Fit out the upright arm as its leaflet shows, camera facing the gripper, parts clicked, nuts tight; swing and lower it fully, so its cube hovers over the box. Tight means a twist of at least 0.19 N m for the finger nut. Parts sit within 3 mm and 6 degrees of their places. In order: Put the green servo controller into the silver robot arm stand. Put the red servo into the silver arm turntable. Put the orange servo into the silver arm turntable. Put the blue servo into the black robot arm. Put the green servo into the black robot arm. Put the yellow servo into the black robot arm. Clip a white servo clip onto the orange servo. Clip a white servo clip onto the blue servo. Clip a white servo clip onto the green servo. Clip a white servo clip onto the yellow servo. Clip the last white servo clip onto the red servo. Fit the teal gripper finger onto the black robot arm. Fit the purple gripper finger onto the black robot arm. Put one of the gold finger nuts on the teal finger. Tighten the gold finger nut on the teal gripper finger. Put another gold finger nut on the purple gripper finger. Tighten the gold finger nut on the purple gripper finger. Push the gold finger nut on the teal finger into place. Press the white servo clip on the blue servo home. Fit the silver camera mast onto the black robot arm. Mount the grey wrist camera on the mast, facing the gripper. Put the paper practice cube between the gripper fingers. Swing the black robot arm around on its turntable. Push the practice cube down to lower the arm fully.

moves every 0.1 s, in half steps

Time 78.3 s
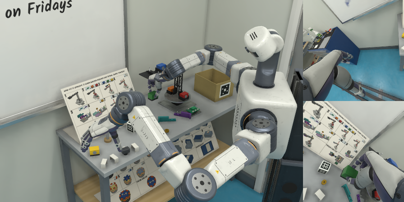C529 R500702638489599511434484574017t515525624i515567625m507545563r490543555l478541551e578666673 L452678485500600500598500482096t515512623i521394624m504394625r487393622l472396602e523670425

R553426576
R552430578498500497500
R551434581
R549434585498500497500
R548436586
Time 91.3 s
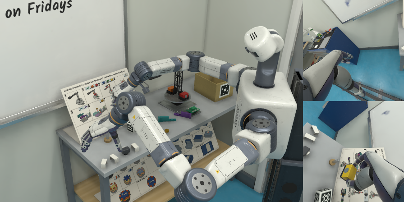C529 R459710619488595529407499464027t515518624i515574625m506545562r490543556l478542551e553669659 L452678485500600500598500482096t515512623i521394624m504394625r487393622l472396602e523670425

R565426577499492498500
R565426577497492499500
R565426577497492499500
R565428577499492498500
R563430576499492498500
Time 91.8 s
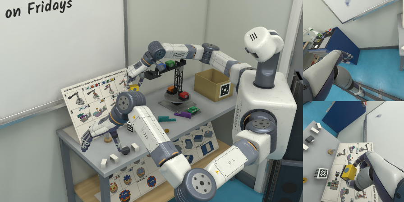C529 R475692638486595527410499457027t515518624i515574625m506545562r490543556l478542551e572664671 L452678485500600500598500482096t515512623i521394624m504394625r487393622l472396602e523670425

R563432576498492497500
R565432577498492497500
R568436577499492498500e567482518
R569438579499492498500
R570442581499492498500
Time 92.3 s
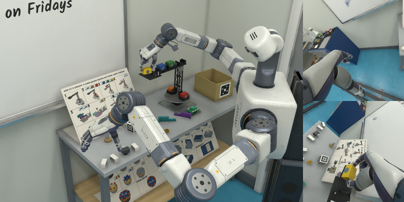C529 R491676657486596524413500451027t515518624i515574625m506545562r490543556l478542551e590660677 L452678485500600500598500482096t515512623i521394624m504394625r487393622l472396602e523670425

R573448584499490498500
R573454584499490498500
R575462587496492498500
R578470588496492498500
R580482588498492497500
